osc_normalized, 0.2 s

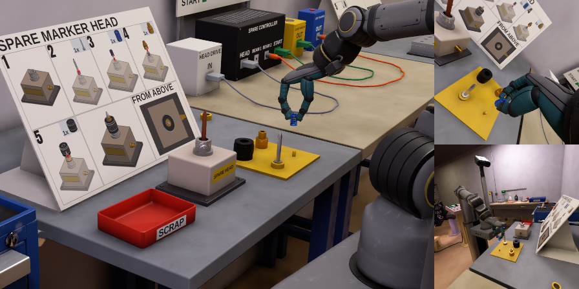R 419 -238 97, 0 1 -100, 99 12 0, 7, tips 12 29 104, 20 50 105, 5 49 105. Base. Camera -309 904 536, 59 -73 -36, -77 -64 5

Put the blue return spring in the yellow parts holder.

[-0.005, -0.023, -0.143, 0.000, 0.000, 0.000, 1.00, 0.000, 0.000, 0.000, 0.000, 0.000, 0.000, 0.000, 0.000, 0.000, 0.000, 0.000, 0.000]
